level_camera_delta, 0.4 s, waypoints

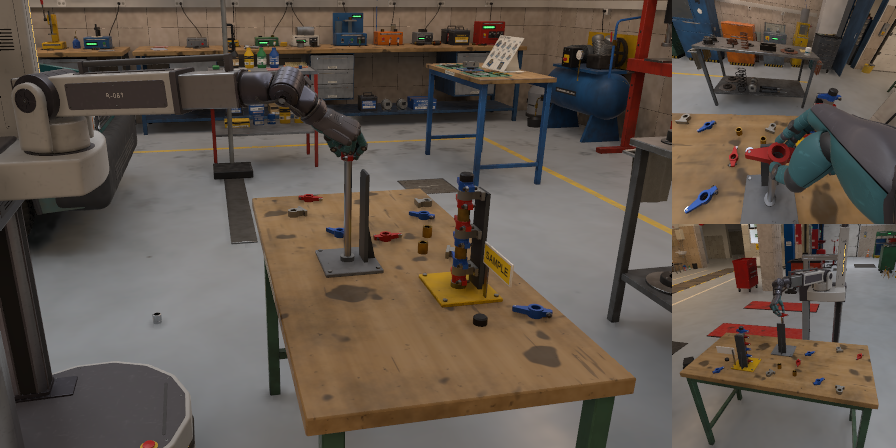R 28 345 1446, 11 86 49, 98 0 -21, 25, tips 15 27 122, 24 67 123, 7 68 123, -8 28 64, -17 31 56. Base. Camera 637, 0 34 94, 100 0 0

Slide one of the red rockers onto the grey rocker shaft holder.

R499537501500506499485t503521493i497485496m499495498r500500500l500500501 B500500500
